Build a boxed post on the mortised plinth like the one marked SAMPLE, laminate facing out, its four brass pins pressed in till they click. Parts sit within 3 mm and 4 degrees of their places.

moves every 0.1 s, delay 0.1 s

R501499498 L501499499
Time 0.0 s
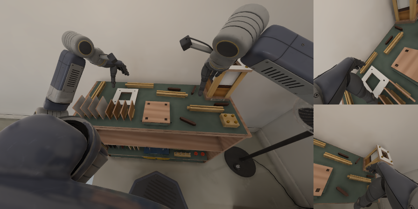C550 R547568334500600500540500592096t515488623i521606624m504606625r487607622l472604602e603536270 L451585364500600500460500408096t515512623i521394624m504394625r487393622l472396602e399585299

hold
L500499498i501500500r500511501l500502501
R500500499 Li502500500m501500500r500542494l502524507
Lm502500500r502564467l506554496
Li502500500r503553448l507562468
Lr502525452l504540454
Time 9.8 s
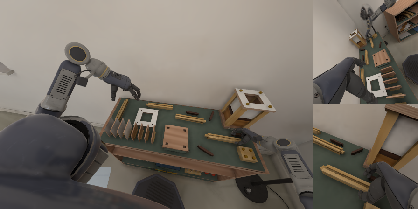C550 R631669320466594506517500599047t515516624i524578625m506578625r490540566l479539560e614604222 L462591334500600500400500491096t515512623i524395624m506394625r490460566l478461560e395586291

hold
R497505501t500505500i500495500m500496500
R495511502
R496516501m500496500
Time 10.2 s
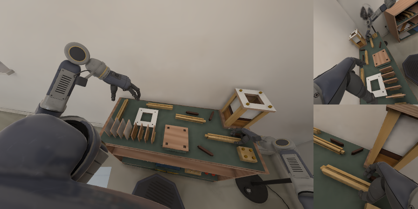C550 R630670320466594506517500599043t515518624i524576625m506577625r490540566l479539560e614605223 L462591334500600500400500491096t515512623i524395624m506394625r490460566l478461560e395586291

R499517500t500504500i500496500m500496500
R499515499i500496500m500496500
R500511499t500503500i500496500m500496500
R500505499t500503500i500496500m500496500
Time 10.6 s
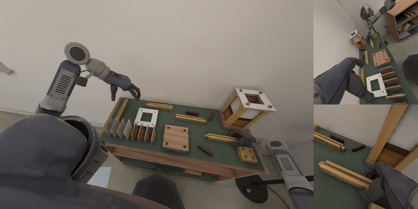C550 R629677320466594506517500599033t515522624i524570625m506572625r490540566l479539560e611607225 L462591334500600500400500491096t515512623i524395624m506394625r490460566l478461560e395586291

Rt500503500i500496500m500496500
Rt500503500i500496500m500496500
Rt500503500i500498500m500496500
Rt500499500i500501500m500496500
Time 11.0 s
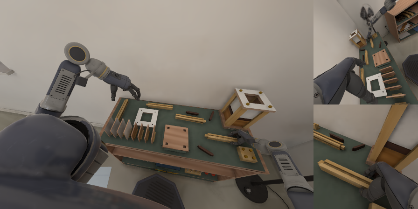C550 R630678320466594506517500599027t515524624i524567625m506567625r490540566l479539560e611608226 L462591334500600500400500491096t515512623i524395624m506394625r490460566l478461560e395586291

Rt501505499i500497499m500499499r500500499l500500499
Rt501515496i499492498m500495498r500500497l500500498
Rt502525493i498488497m500491496l501500497
R500493499t502525492i498488497m500489496r500500497e504496497
R499485499501500499500i499487496r500500497l501501497e506494493
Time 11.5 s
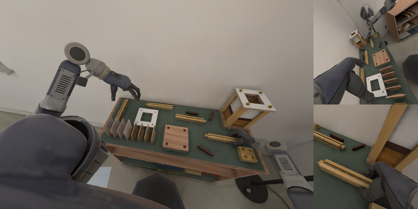C550 R629678320466594506517500599024t515527624i523566625m506567625r490540564l479539558e611608226 L462591334500600500400500491096t515512623i524395624m506394625r490460566l478461560e395586291

R496475499503498497500t502524492i499487496m499488495r500500497e506494487
R491468499505495494500m499488496r500500497l501500498
R483467498509489488500r500500497l500500498
R477469497512484482500
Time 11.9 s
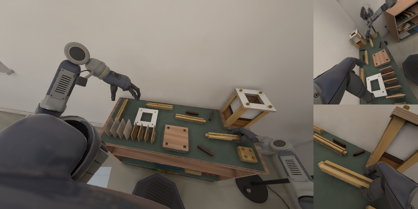C550 R627667320473596510511493599024t515527624i524565625m506566625r490540561l479540555e613605219 L462591334500600500400500491096t515512623i524395624m506394625r490460566l478461560e395586291

R475471497514483480500r500501497l500500498e493505474
R474471497515482480500e491506476
R473471496515482480500t503524492l500501498e490507478
R474472496515482479500e490507481
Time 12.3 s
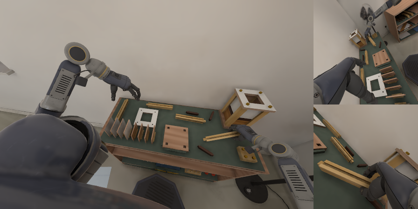C550 R616652320502595530475471592024t515527624i524565625m506566625r490540557l479540553e609609205 L462591334500600500400500491096t515512623i524395624m506394625r490460566l478461560e395586291

R475472497515482479500r500501499e489506483
R475472497514482480500
R475473496514482480500r499501499l500501499
R475474496515482479500
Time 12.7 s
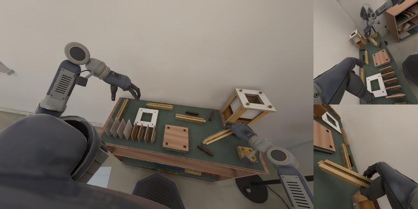C550 R607641319518584551445466576024t515527624i524565625m506566625r490541557l478541552e605611199 L462591334500600500400500491096t515512623i524395624m506394625r490460566l478461560e395586291

R473475498515482479500
R469477500514482480500r500502499
R461481505514482480500e496504501
R453485510514483480500
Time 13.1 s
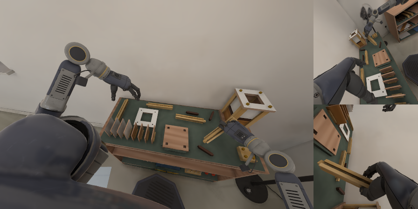C550 R594630320524563574417473550024t515527624i524565625m506566625r490542556l478542551e601614195 L462591334500600500400500491096t515512623i524395624m506394625r490460566l478461560e395586291

R449492514512486483500
R447497517510488486500
R447501518508489488500
R449503518507491490500
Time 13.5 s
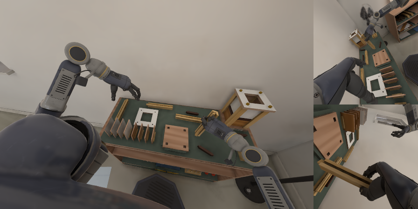C550 R571626328520543588404489527024t515527624i524565625m506566625r490543555l478542551e599617201 L462591334500600500400500491096t515512623i524395624m506394625r490460566l478461560e395586291

R455506516506492492500
R464509512505494493500
R479511506503497496500
R492512501501498499500
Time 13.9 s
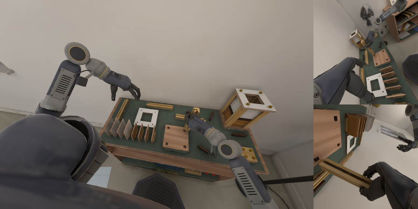C550 R552630334515533593401499516024t515527624i524565625m506566625r490543555l478542551e595622212 L462591334500600500400500491096t515512623i524395624m506394625r490460566l478461560e395586291

R499507499501499500500 L501499498
hold
R501500498500500500500
hold
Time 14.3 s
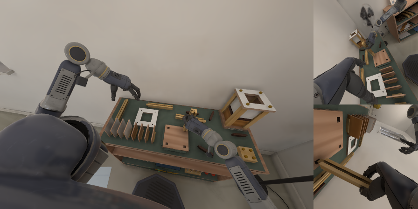C550 R551632335514532594401499515024t515527624i524565625m506566625r490543555l478542551e596621212 L462591334500600500400500491096t515512623i524395624m506394625r490460566l478461560e395586291

Rt502524492r500497501
hold
hold
Rr500498502
Rr500498502
Rr500498502
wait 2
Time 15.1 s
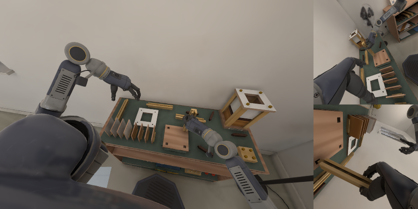C550 R551632335514532594401500515024t515527624i524565625m506566625r490538559l478542551e596621212 L462591334500600500400500491096t515512623i524395624m506394625r490460566l478461560e395586291

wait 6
R501499499
R503500500
R503502500
R502504500
R500505499
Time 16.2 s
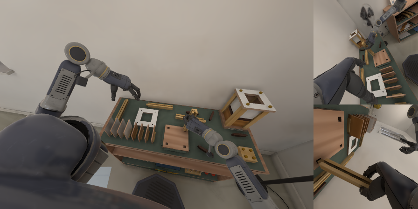C550 R552633335514532594401500515024t515527624i524565625m506566625r490538559l478542551e597621212 L462591334500600500400500491096t515512623i524395624m506394625r490460566l478461560e395586291

R499505499500501499500
R499505499
R498505498500501499500
R498504498500501499500
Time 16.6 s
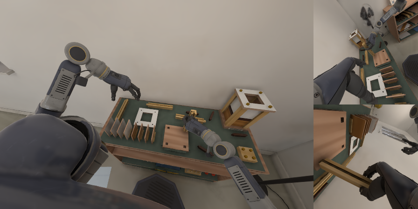C550 R552636335516532593401501517024t515527624i524565625m506566625r490538559l478542551e595622212 L462591334500600500400500491096t515512623i524395624m506394625r490460566l478461560e395586291

R498504499500501499500
R499504499
R500504499
R500503499500500499500
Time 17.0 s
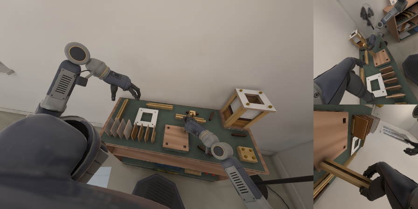C550 R551638335517532593402502518024t515527624i524565625m506566625r490538559l478542551e594623212 L463591334500600500400500491096t515512623i524395624m506394625r490460566l478461560e395586291

hold
hold
R501499498t502522493i499489496m500490496 L504503501499499499500t500498501i500503501m500502500
Rt501510498i499495499m500495499 L510508503497496498500t500490501i500513501m500510500
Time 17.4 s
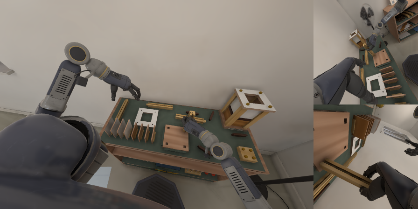C550 R551638335517532593402503518024t515527624i524565625m506566625r490538559l478542551e594623212 L463591335500600500400500490096t515512623i524395624m506394625r490460566l478461560e396587292

R501499499t500499500i500501500m500501500 L518516506495492496500t500489501i500515501m500512500
R500498499t500498500i500502500m500502500 L526523510494489494500t500486501i500512500m500512500
R500498499t500498500i500503500m500503500 L532528513493486493500t500488500i500510500m500512500
R500497499t500497500i500504500m500504500 L536532515492484492500t500487500i500511500m500512500e516524501
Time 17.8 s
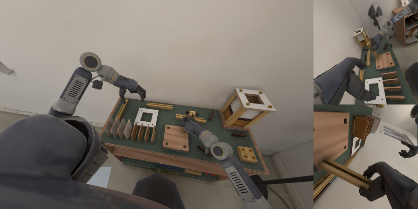C550 R551638335518532593402503518029t515524624i524567625m506568625r490538559l478542551e594623212 L474601339509599491404507474072t515497625i524411626m506409625r490460566l478461560e400595293

R500492499t500492500i500509500m500508500r500500502l500499501 L537534515491484491500t500488500i500510500m500512500e517525500
R500485499t500493500r500501505l501498505 L537534515491484491500t500494500i500501500m500503500r500500499e519526499
R500473498l500499504 L537534515491483491500t501476497i499510499m500511498r500500497l501499498e521526498
R502462497500501501500t500499500l500499503 L537534515491483491500t500501500i500501500m500501500r501500500l501500500e522525497
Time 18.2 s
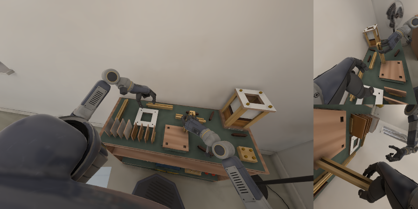C550 R551631335517532593402503517043t515517624i524576625m506576625r490539563l478540555e592624212 L491617346526594480415513450049t515484624i524420626m506419625r490460565l478461559e409605293

R508455493496502502500r500500502l500500502 L537534515491483491500t501481496i499513498m500512498r500500499l501500499e523524497
R515453488492503504500r500500502 L537534515491483492500t499509501i500497500m500499501r500500501l500500501e525523496
R526458482488504506500 L537535515491483492500l500500501e526521496
R534463477485506507500r500501501l500500502 L538535515491483491500i501494501r500500501e526519495
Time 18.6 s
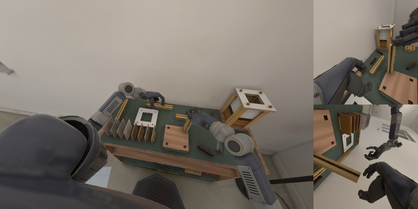C550 R558612330519544588402499522044t515517624i524576625m506576625r490539565l478540556e596622216 L508632353544587475432514428041t515480624i523424625m506424625r490460565l479461559e420615292

R537465474482507508500r500501501 L538535515491483491500e526518496
R537467473481507509500 L537535514492483492500e526516498
R538470472479508510500l501500501 L536535515491482492500e527513499
R539474472477509511500 L536534515491482491500e527510501
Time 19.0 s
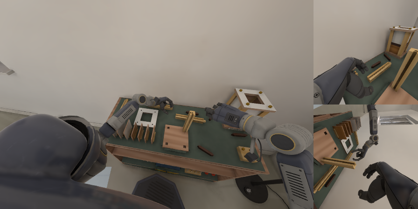C550 R572600320521566572405496531044t515517624i524576625m506576625r490540566l478540558e607612219 L523645360558578477451511413047t515484625i524422626m506422625r490460566l479461560e428621291

R538479472475509512500 L535534515492483491500
R537484473474509513500l500499501 L533535514492484492500
R536489474474510513500e519465499 L524533510494488494500
R534494475474510512500e515469499 L514530506496492496500
